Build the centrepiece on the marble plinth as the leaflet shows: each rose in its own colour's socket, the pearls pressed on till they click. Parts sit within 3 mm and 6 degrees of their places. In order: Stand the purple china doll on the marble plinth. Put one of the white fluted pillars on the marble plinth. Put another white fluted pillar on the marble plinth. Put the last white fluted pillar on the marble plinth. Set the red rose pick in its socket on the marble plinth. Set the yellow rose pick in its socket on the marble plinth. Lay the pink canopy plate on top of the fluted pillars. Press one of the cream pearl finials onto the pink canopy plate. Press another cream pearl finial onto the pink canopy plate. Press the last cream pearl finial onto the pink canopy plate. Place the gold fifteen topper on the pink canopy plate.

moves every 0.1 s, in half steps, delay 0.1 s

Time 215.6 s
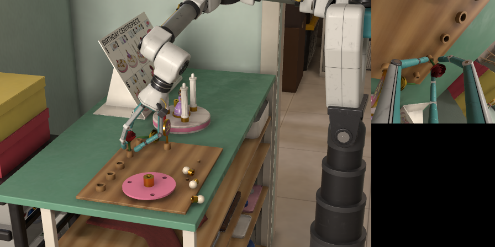C524 R461697655454589506412454513027t500479699i518510699m484510699e535594720

Rt500505500i496497500m504498500
Rt500505500i496497500m504498500
Rt500505500i496498500m504498500
Rt500505500i496498500m504498500
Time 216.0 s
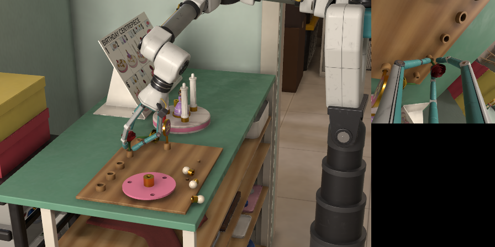C524 R461697655454589506412454513015t500486699i513507699m489507699e535594720

Rt500505500i496498500m504498500
Rt500505500i496498500m504497500
Rt500501500i496498500m504497500
Rt500502499i497498499m503498499
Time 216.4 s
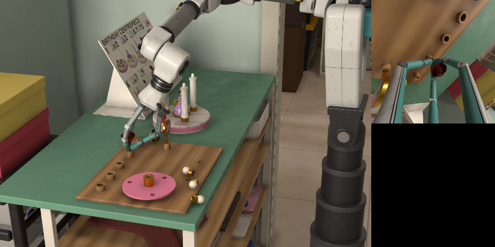C524 R461697655454589506412454513005t500492700i509505700m492505700e535594720

Rt500506497i492495496m508495496
Rt500511496i488493494m513493494
Rt500511496i487493494m514492493
hold
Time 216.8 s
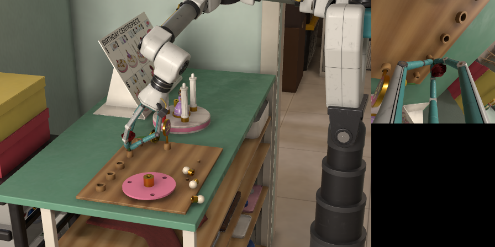C524 R461697655454589506412454513003t500493699i508504699m493504700e535594720

R501498498
Rm514493494
hold
hold
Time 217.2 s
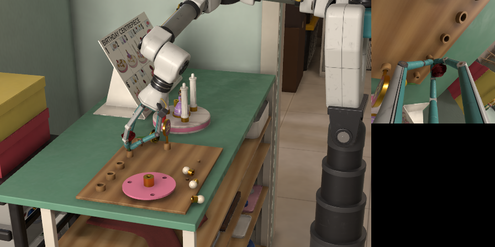C524 R461697655454589506412454513002t500493699i507504699m493504699e535595720

R501484498
R503468499
R506446510500504500500
R514432527499508497500e517454526
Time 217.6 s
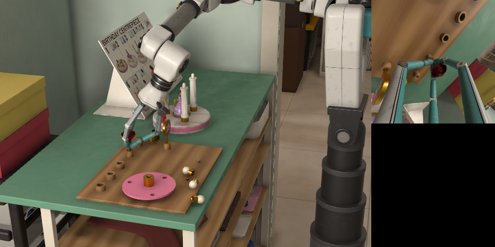C524 R461695655454589506412454513002t500493699i508504699m494504699e535594721

R528428563498520496500
R545432594499528495500t500509497i486494494
R555444620499536495500
R561456633500540493500
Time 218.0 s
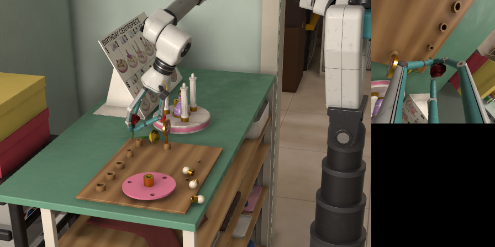C524 R465683666457590510413455523002t500494699i507504699m494504699e541584731

R564470640500544493500
R564480640500544493500
R565492635500542496500
R561504626500540496500
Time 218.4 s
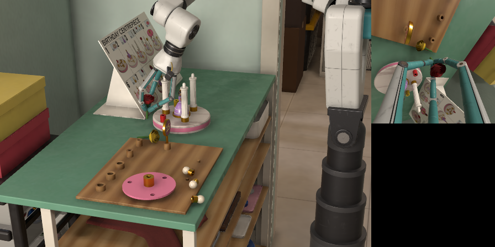C524 R474679686462591517419458541002t500494699i507504699m494504699e548580742

R547518597502532497500e541502552
R532526568501522498500e526508534
R518524536503512499500
hold
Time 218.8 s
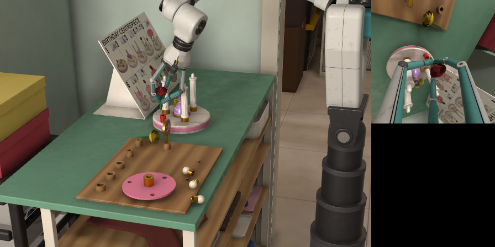C524 R483682705467591524428460556002t500494699i507504699m494504699e557580752

hold
hold
hold
hold
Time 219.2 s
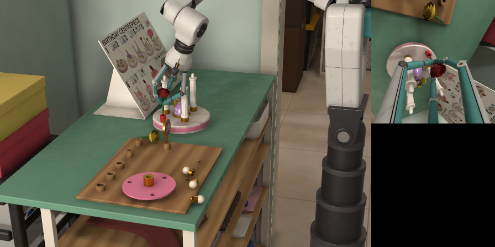C524 R484683707468591525428459557002t500494699i507504699m494504699e557580752

hold
R499500497499500497500
R499504497496500495500
R498508499494500494500
R497510501492500493500
R499512502492500493500t500508497i486495494m515493493
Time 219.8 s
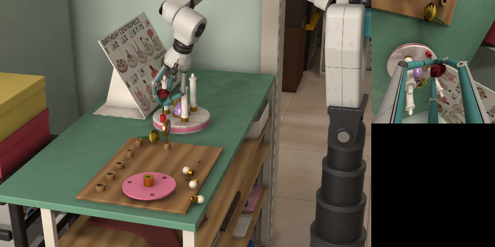C524 R484684707470592524428461557002t500494699i507504699m494504699e557581753

R500514500
R501514498
R502514497
R502514497
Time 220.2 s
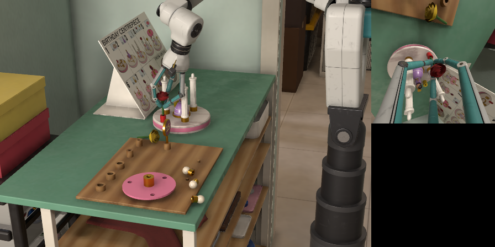C524 R484687707473594521427466558002t500494699i507504699m494504699e557584754

R501514498
R501514498
R501514498
R502514497
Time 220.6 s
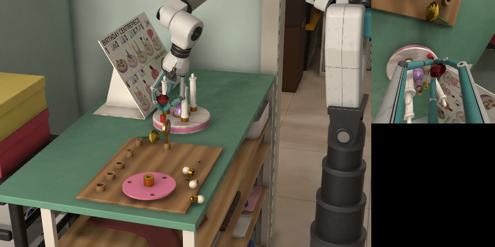C524 R484689707472594521427466559002t500494699i507504699m494504699e556585754

R502512497
R502512497
hold
hold
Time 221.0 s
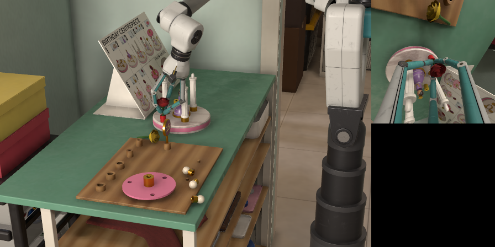C524 R484692707473594521427466559002t500494699i507504699m494504699e556586754

hold
Rt500506498i489496496m511495495
Rt500502500i496498499m504498499
Rt500499500i501500500m499500500
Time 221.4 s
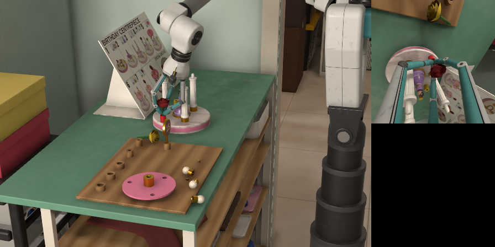C524 R484692707472594521427466559003t500494699i508505699m493505699e556587753

Rt500498500i501500500m499500500
Rt500498500i501501500m499500500
Rt500497500i502501500m498501500
Rt500494500i505503500m495503500
Rt500488500i510505500m490506500
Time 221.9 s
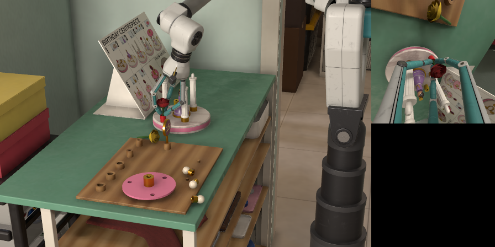C524 R484692707473594521427466559007t500491699i509506699m491505699e556587753

Rt500484501i513507500m487507500
Rt500482501i515508500m485508500
Rm489506500
Rt500493500
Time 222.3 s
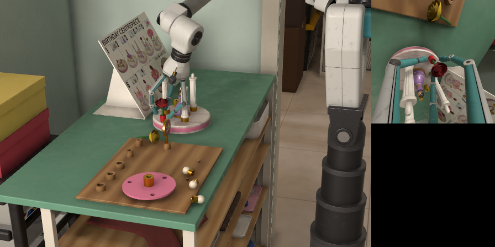C524 R484692707472594521427466559047t500470700i526515699m475515699e556587753

Rt500498500i502501500
hold
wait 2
R501478498
R500454496
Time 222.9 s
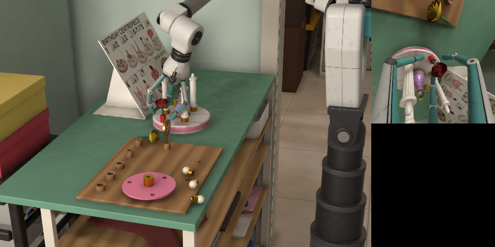C524 R484692707473594521427466559055t500466700i529517699m471517699e556587754

R501416491500498500500
R501394478497494498500t500502500i498499500m502499500
R496416440487480495500t500507499i492496499m508495499e509474501
R491458400477468491500t500502500i499499500m502499500e491506492
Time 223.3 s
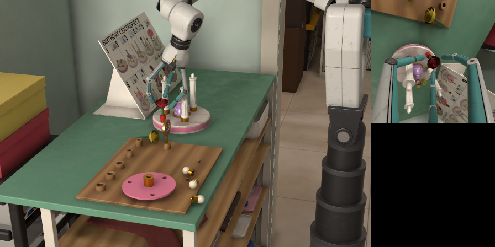C524 R484678704472595518424467557049t500469699i527515699m474515699e558581754

R484512377471460490500i501500500e472540484
R481548378470460492500
R481562406477470496500
R485558438485480498500
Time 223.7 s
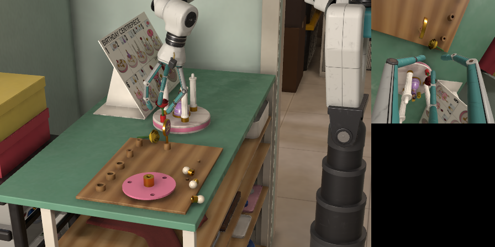C524 R481683684476597498412479544049t500469700i527515699m473515699e553588751

R491538464
R497520482
hold
hold
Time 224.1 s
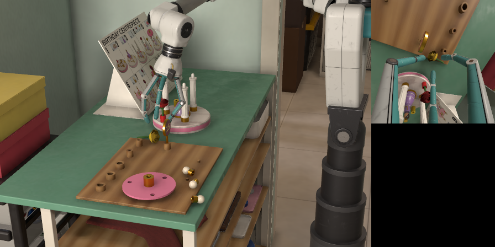C524 R480688680476597494411481540049t500469700i527515699m473515699e551592750

R501500498
hold
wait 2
R498512496498500499500
R494528494
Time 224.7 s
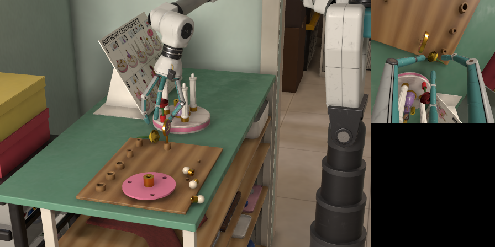C524 R480688680476597493411481540049t500469700i527515699m473515699e551592750

R488548493
R486560492t500503500i498499500m502499500
R489558491t500505500i496498500m504498500
R490544494500500500500t500505500m504498500
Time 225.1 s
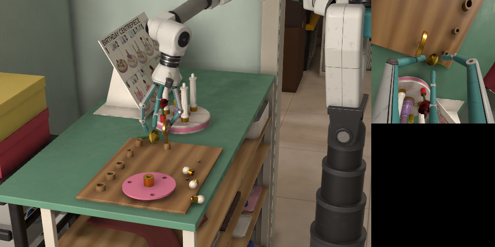C524 R478696679477597493410482541047t500471700i526515699m474515699e550596748

R494526494t500505500i496498500m504498500
Rt500503500i496498500m503498500
R501504498t500503499m504498499
Rt500508498i491495498m509494498
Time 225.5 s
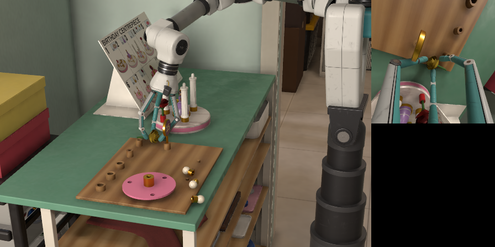C524 R477701679477597492410482541034t500477699i521512699m480512699e548600747

Rt500504500i497499500m503498500
Rt500499501i500500501m499500501
Rt500502499i496497499m505497498
Rt500507497i490493496m511494496
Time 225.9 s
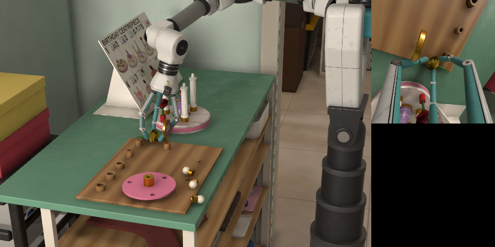C524 R477701679477597492410482541032t500478700i519512699m481511700e548600747

Rt500510496i487492495m513492495
Rt500509497i488494496m512493496
hold
Rt500508498
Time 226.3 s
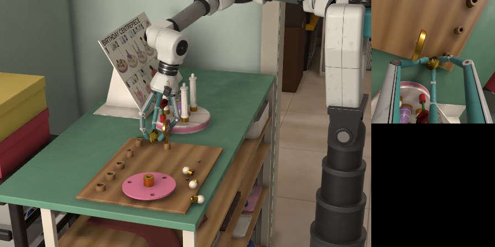C524 R477701679477597492410482541028t500480698i518510698m483510698e548600747

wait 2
R501480498
R502460501
R506430517498500499500
R513408538496502500500e539454541
